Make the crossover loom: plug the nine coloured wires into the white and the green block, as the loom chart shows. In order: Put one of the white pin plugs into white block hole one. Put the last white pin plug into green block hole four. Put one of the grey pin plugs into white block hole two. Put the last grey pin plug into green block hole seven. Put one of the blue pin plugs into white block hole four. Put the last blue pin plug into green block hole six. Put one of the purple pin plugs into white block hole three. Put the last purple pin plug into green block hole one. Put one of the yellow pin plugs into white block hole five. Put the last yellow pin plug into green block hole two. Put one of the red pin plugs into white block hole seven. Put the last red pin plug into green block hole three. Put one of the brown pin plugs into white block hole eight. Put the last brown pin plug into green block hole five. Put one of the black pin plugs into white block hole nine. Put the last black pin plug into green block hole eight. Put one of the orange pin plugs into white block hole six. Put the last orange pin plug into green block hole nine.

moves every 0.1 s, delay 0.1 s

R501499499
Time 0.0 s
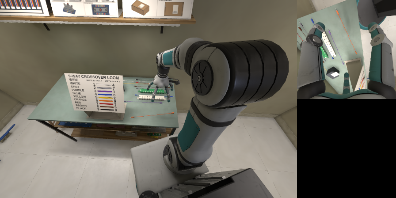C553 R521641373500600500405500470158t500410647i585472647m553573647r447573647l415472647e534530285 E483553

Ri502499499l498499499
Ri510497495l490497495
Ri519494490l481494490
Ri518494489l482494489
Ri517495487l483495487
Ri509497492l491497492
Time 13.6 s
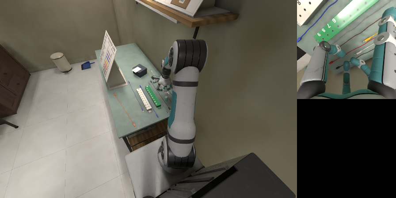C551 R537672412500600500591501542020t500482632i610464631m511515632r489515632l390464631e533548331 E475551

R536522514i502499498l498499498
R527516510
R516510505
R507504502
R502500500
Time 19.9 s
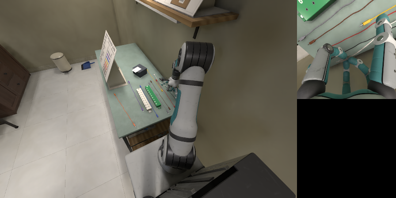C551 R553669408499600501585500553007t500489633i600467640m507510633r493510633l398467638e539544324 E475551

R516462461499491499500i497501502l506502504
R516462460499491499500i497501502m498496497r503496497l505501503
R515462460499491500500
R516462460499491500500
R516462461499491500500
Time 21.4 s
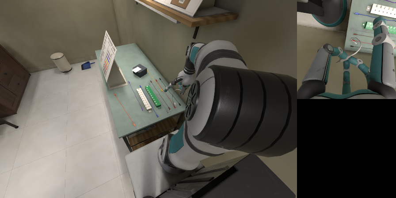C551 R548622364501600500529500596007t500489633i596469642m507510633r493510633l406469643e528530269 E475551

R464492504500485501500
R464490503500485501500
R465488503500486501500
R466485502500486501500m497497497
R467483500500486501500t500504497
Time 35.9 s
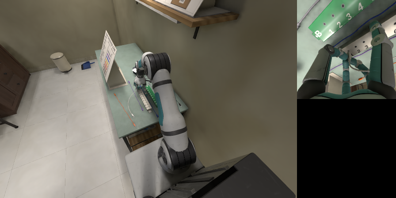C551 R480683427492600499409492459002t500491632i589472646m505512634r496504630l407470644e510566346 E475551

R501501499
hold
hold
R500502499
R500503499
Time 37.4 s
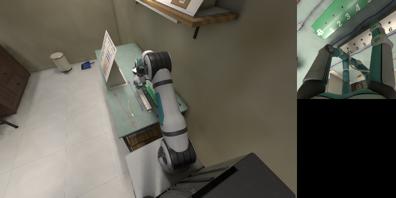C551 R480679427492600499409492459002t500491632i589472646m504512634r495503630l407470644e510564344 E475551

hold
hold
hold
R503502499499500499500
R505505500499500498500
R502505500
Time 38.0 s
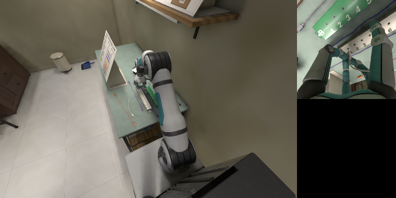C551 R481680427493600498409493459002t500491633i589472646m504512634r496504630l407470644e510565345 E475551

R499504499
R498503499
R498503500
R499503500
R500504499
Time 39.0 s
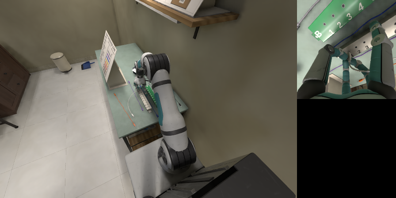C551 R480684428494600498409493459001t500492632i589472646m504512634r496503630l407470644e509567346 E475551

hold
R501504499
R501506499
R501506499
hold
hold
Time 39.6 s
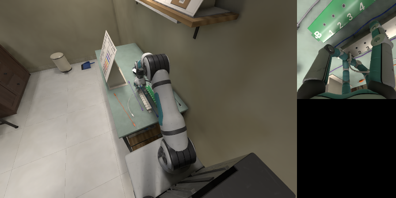C551 R480685428494600498409493459001t500492632i589472646m503511633r496503630l407470644e509568347 E475551

hold
R501496498
R500490498
R500486499t500508494m498490494
R501485499t500509493m497489493
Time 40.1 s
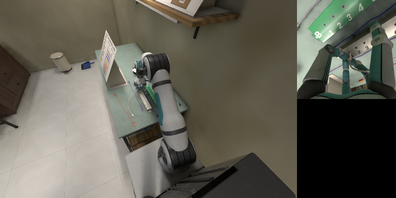C551 R480682427494600498409493459001t500491633i589472646m503511633r496503630l407470644e509566345 E475551

R501492499t500506495m499491495r503499498
Rt500505497i499500500m500493497r502501500
hold
R501499499t500504497i500499500m497494496r502500499
Rt500505496m495494495r503498498
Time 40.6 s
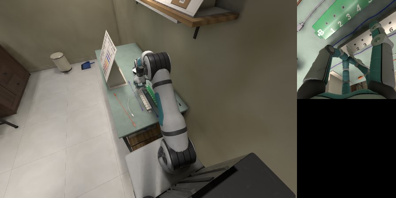C551 R480680428494600498409493459000t500493632i588472646m506508633r495504631l407470644e510565345 E475551

Rt500506495m495494494r504498497
Rt500507494m494494494r505497497
Rm494493493r505496496
Rt500508493m493493493r506496496
Rt500506495i498501501m494494495r505497497l502501501
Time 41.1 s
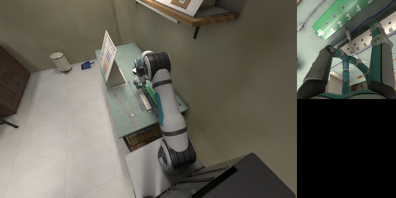C551 R480680427494600498409493459000t500494632i589471646m506506633r495504630l407470644e510565345 E475551

Rt500501499i495502502m497498498r502501500l504502502
Rt500500499i500500499m498499499r501502501l500500499
Rt500500499i507498496l497499498
Ri511497494m498498498l493498496
Ri511497495l493498496
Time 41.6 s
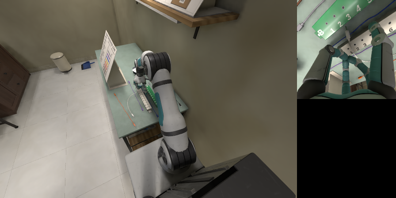C551 R480680427494600498409493459000t500492632i590470644m506506633r494505631l408470644e510565345 E475551

Ri508498496l494498496
Rt500502499l495498497
Ri502499498
hold
hold
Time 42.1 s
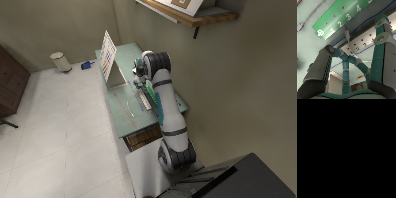C551 R480680427494600498409493459000t500493632i600468639m507506633r494505631l399467639e510565345 E475551

hold
Rt500502499i501500500
Rm498499498l499500499
hold
hold
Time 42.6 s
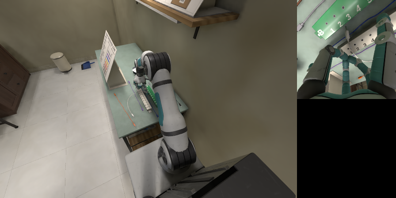C551 R480680427494600498409493459000t500493633i602467638m507506633r494505631l399467638e510565345 E475551

Rm498498498
hold
R500499496500504500500t500500499i501500499m499499498r501501500
R499499489500512500500t500495500i505498496m502503499r498506501l495499497
R498499481500522499500t500489500i509497492m505509499r494511501l491497493
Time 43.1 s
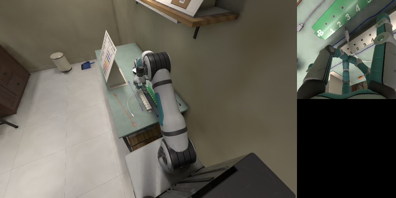C551 R480680426494600498407493464001t500492632i602467638m507506633r494506631l398467638e510564343 E475551

R497499472500532499500t500487500i510497492m506510500r493512501l491497492
R497500466500538499500
R496500464500541499500r498504500
R496500464500543499500m500502500r499501500
R496500463499543499500
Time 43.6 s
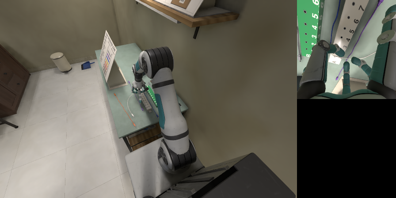C551 R478680410496600502405495530027t500479632i613464629m513516633r487518632l388464629e509553333 E475551

R496500463499543500500r500499500
R496500463499544500500
R496500464498544500500
R496500464498543500500
R496500463499543500500
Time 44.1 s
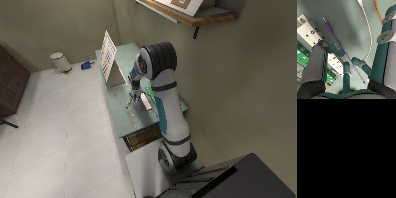C551 R475681390499600503459497591026t500479632i613464629m513517632r487517632l388464629e508545322 E475551

R497500463499543500500
R497500464498543500500
R496500464498543501500
R497500465499542501500
R498500468499538501500
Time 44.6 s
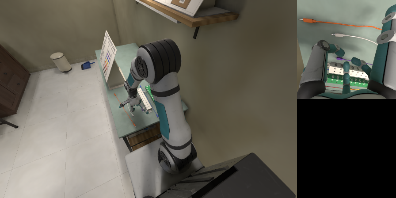C551 R473681369500600501540499592026t500479632i613464629m513517632r487517632l388464629e508540312 E475551

R498500474499531501500
R498500482499522500500
R499500489499513500500
R501499495
hold
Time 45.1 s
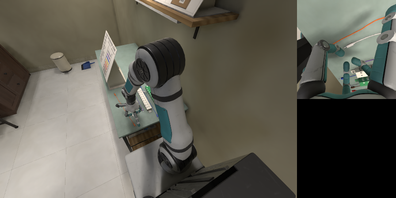C551 R471682359500600500575500566026t500479632i613464629m513517632r487517632l388464629e508538308 E475551

hold
R497509505500502500500
R493519509500504500500
R492524508500503501500
R495523506500502501500
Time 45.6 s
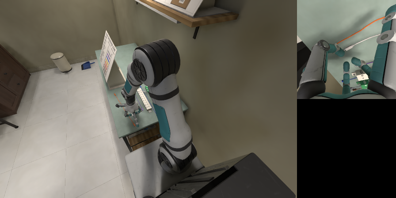C551 R469687361500600500578500563026t500479632i613464629m513517632r487517632l388464629e503542315 E475551

R498517503
R500511500
R501508499
R502506500
hold
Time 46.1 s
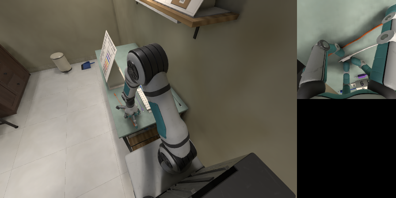C551 R468695363500600500578500562026t500479632i613464629m512517632r487517632l388464629e500546319 E475551

Rt500500501
Rt500501500r501500500
Rt500503499i498500502m499498499r502499499l502500502
Rt500504498i494502505m498497498r503497498l504501504
R501502499i493502506l506502505
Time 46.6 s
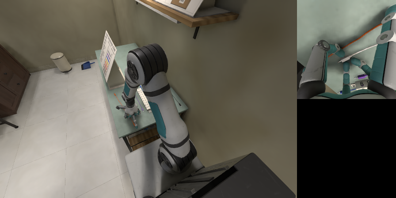C551 R468695363500600500578500562022t500481631i611464631m512515630r489515630l389464630e500546319 E475551

Ri494502505m499499500r501499500l506502505
R502500499500497500500t500500501i494502505r500500501l506502505
R502499500500493500500t500496503i503498497m502503503r498503503l497499497
R502499499500494499500t500495503i503498497
Rt500495503l495499496
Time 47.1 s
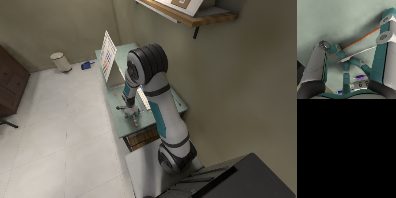C551 R468695363500600500574500567022t500480632i611464631m511515631r489515631l389464630e500546319 E475551

Ri502499498r498502502l498499498
Rt500499502m500500501r500500501
Rt500504501m498497501r502497501l501500501
Rm497497501
Rt500505500m497496500r503496500
Rt500505500m497496500r503496500
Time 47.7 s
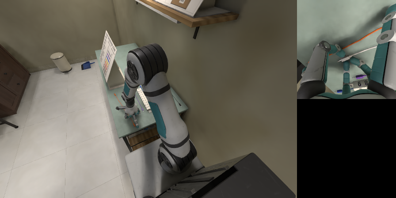C551 R468695363500600500574500567018t500483633i613463629m510514633r490513633l387463629e500546319 E475551

Rt500505500m497496500r503496500
Rt500505500m497496500r503496500
Rt500500501m500500501r503496500
Rt500501499m499499499r501499499
Rt500503498i498501502m498497498r502498498l503501503
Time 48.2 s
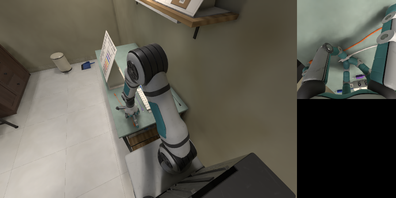C551 R468695363500600500574500567008t500487633i613463629m508510633r493509633l387463629e500546319 E475551

Rt500504498i495502505l506502505
Ri494502506l506502505
Ri494502505l506502505
Rl506502505
hold
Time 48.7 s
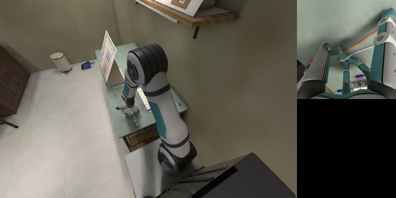C551 R468695363500600500574500567008t500488633i607465634m507510633r493509633l392465634e500546319 E475551

R502500500500500500500t500503498i497501502r502497498
R508492503
R516481507i497501502l506502504
R523470511l504502503
R526464514i502500499l504502503
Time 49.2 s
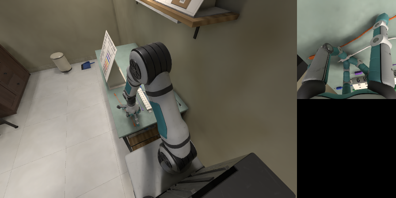C551 R472689365500600500574500568008t500488633i600467640m507510633r493509633l399467638e506542315 E475551

R526461516500498500500l505502503
R524460518500496500500i503499498l503501502
R520459522500492499500
R516458525500488499500l502500501
R511456528500483500500
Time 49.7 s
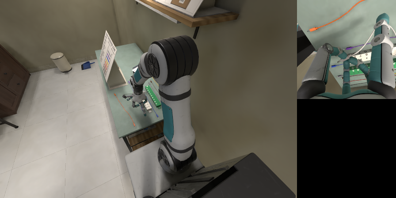C551 R484667376500600500567500574008t500488633i602467639m507510633r493509633l402469641e517536307 E475551

R506456531500478500500
R503456532500476499500
R503456532500476499500l502501501
R503456532500475500500
R504457532500475500500
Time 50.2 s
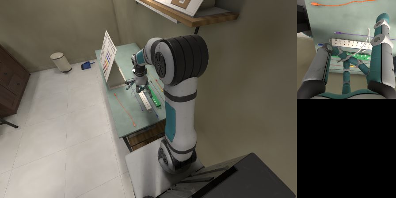C551 R487643393500600500530500596008t500488633i602467639m507510633r493509633l406469643e519536308 E475551

R504457532500476500500
R503456532500476500500
R501456529500475500500
R499457524501475500500
R493463511501478500500
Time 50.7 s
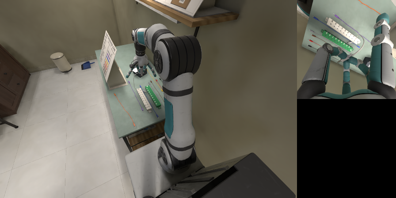C551 R488618410500600499482500598008t500488633i602467639m507510633r493509633l406470643e518539315 E475551

R487472497500482500500
R487482489500488500500
R491491487500494500500
R492495481500495500500
R490495473500494500500
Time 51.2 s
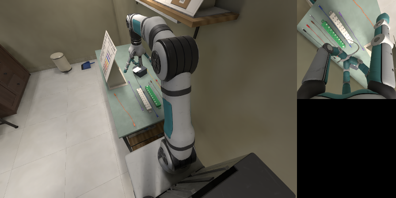C551 R482607408500600500458500591008t500488633i602467639m507510633r493509633l406470643e517537311 E475551

R493496470500494500500
R498498470500495500500
R502500471500496501500
R504501471500497501500
R506502472499498500500
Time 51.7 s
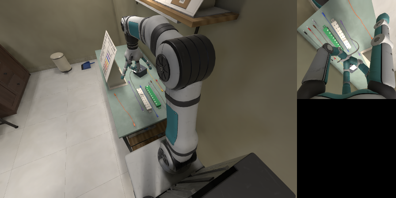C551 R479607392500600501449499586008t500488633i602467639m507510633r493509633l406470643e521532297 E475551

R507502472499498500500
R508504473500497500500
R508506474500497500500
R507510478
R506515484499499500500
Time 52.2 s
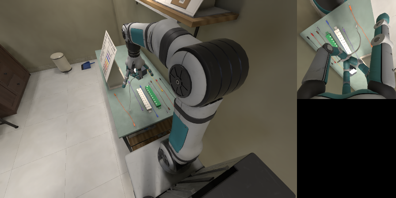C551 R483610377500600500445499583008t500488633i602467639m507510633r493509633l406470643e526530286 E475551

R504517493
R502517499
R502518502
R501518504
R500519506
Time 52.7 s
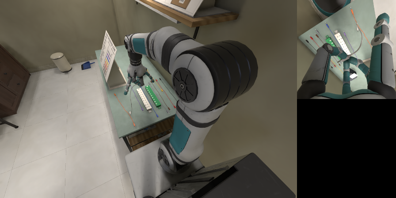C551 R484620375500600500444500583008t500488633i602467639m507510633r493509633l406470643e525530287 E475551

R499521508
R497525512
R494530516
R492533519
R491534520
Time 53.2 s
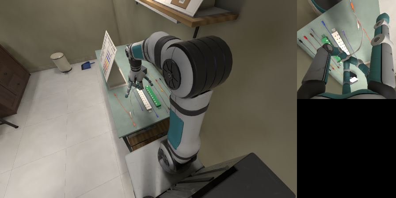C551 R481634382500600499444501583008t500488633i602467639m507510633r493509633l406470643e520533299 E475551

R491534520
R491533520
R491533520
R491532520500499502500
R492531518498499505500
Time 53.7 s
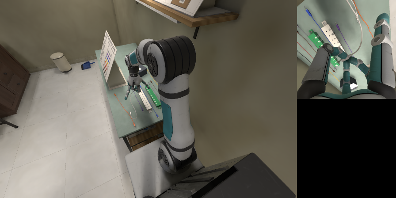C551 R476654393500600499444501583008t500488633i602467639m507510633r493509633l406470643e512541316 E475551

R494528517497500506500
R497520513497501506500
R499513508497500506500
R499518508497500506500
R499528511496500506500
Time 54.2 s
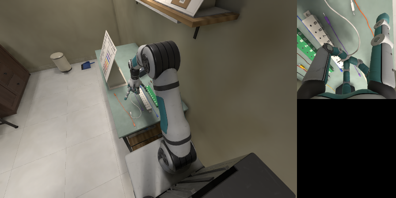C551 R472667401490599492444500583008t500488633i602467639m507510633r493509633l406470643e510549328 E475551

R499535513497500505500
R499537512
R500531509
R500521506
R500510503
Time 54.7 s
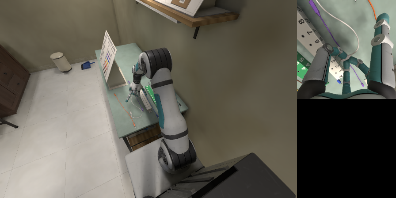C551 R471685407484598488444501583008t500488633i602467639m507510633r493509633l406470643e508560340 E475551

R501503500
R501499499
hold
hold
hold
